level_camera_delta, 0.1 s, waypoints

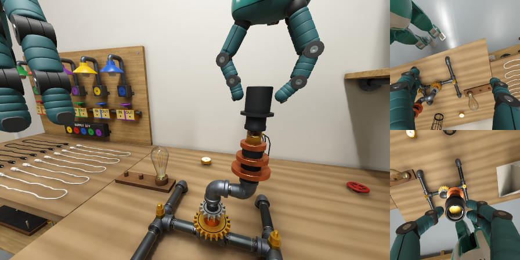R 91 3 218, 1 100 0, 88 -1 -47, 41, tips 0 -30 146, 12 29 147, -12 29 146. L -163 11 139, 0 100 0, -81 0 59, 126, tips 0 76 145, 12 -74 147, -12 -74 147. Base. Head -4 16. Camera 311, 0 28 96, 100 0 0

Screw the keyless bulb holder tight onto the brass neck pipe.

R499500500500445500499t500500500i500499500m500500500 L500500500500502500500t500499500i500500500m500500500 B500500500 E503500
